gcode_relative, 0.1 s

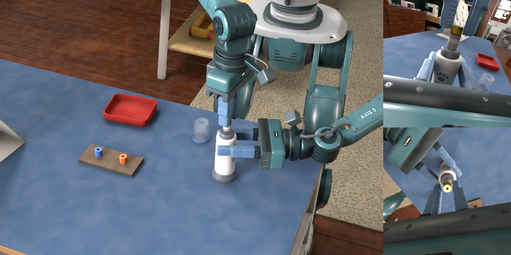R 577 -37 158, 1 0 -100, 97 -26 1, 22. L 579 -44 91, 26 -97 0, -97 -26 0, 40. Camera 1569 158 913, -76 -21 -61, -27 96 2

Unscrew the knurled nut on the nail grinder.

T2 G91 G1 X0.0 Y0.0 Z0.0 A0.0 B0.0 C0.0 S0.9
